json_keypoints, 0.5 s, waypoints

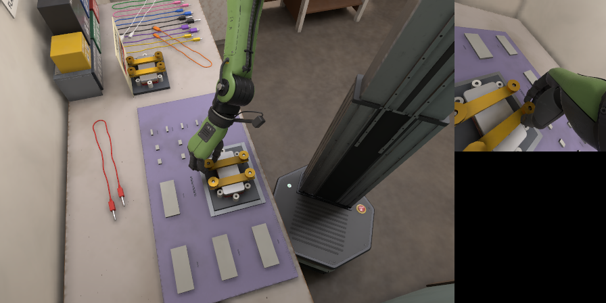R 265 -460 70, 0 0 -100, 89 -46 0, 22, tips 15 28 125, 24 65 126, 6 66 126, -10 41 66. Base. Camera 580 -297 728, -48 -17 -86, -34 94 1
{"arm": {"points": [265.6, -460.2, 190.5, 246.3, -450.5, 70.5, 284.0, -470.0, 70.4], "thumb": [15.3, 28.0, 125.1], "index": [23.8, 65.3, 125.9], "middle": [6.3, 65.5, 125.5], "ring": [-9.7, 40.7, 66.5]}, "base": [0.0, 0.0, 0.000]}

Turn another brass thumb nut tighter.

{"arm": {"points": [265.9, -460.5, 189.3, 255.1, -455.3, 69.4, 275.5, -465.8, 69.3], "thumb": [19.2, 59.5, 112.1], "index": [21.0, 45.7, 118.8], "middle": [5.2, 49.4, 118.7], "ring": [-9.7, 40.8, 59.1]}}
